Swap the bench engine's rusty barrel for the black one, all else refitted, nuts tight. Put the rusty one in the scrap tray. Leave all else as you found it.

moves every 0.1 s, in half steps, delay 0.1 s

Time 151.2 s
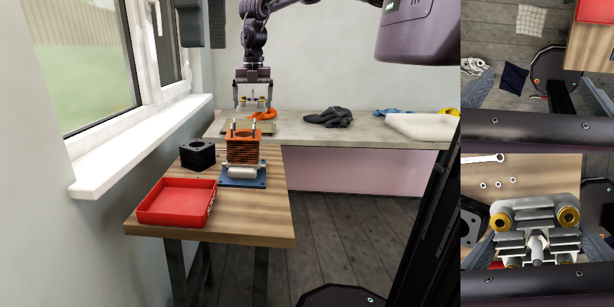C523 R519546454500600500599500487100e574449493 L494497323500600500514500599110e542416267

R521536541
R517538540
R518542536
R515544532e513526506
R515546528e513530506
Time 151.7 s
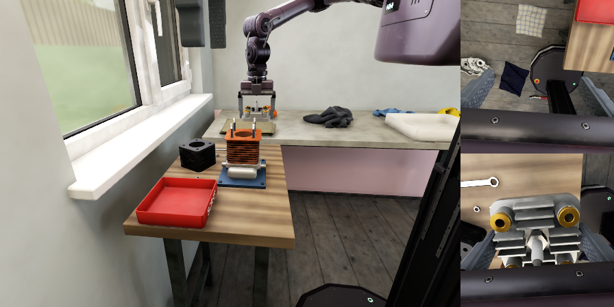C523 R523557463500600500599500487100e581455496 L494497324500600500514500599110e542416267

R514548526e507528505
R512548522e498520500
R509550519e495516497
R508552515e491520497
R508552513
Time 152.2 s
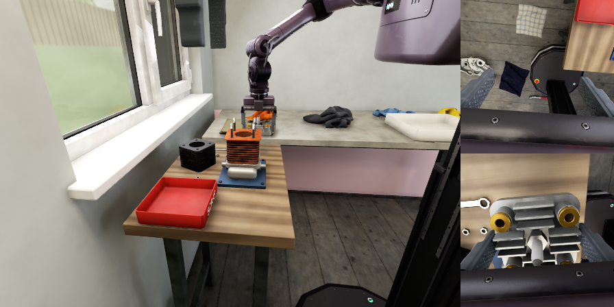C523 R526574470500600500599500487100e581462496 L494497324500600500514500599110e542416267

R506552509
R505554505
R505554503
R504552501
R502542500
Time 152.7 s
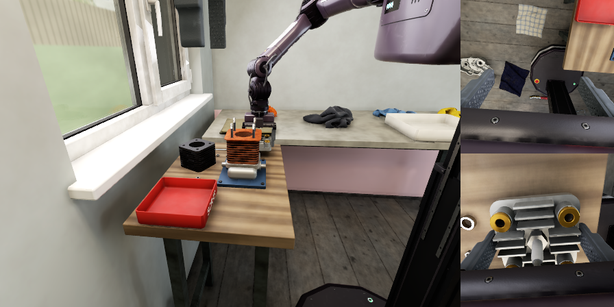C523 R526589472500600500599500487100e576468494 L494497324500600500514500599110e542416267

R502534498500500502510
R502518498
R504502497500500500500
hold
hold
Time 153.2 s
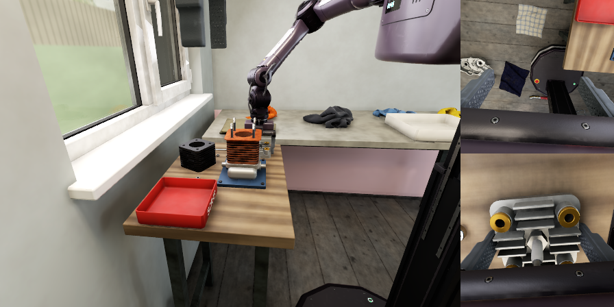C523 R526594472500600500599500487109e573470493 L494497323500600500514500599110e541416267

hold
hold
hold
R506488499
R506472499500500500460
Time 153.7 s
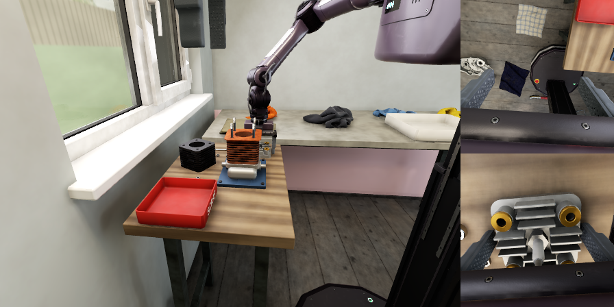C523 R526593472500600500599500487110e574469493 L494497323500600500514500599110e541416267

R502458498500500500460
R502448498500500500460
R499432496500496500500
R498416490500490500460
R495406481500476500460
